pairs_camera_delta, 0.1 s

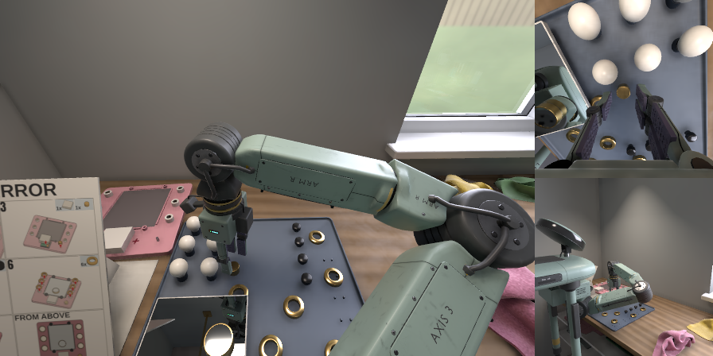R -74 164 449, 0 82 57, 29 -54 79, 38. Base. Camera 444, 0 -83 -57

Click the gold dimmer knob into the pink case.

position x=+0 y=+12 z=+8 rotation rx=+0.0 ry=+0.1 rz=+0.0 | base forward=+0 left=+0 turn_left=+0.0
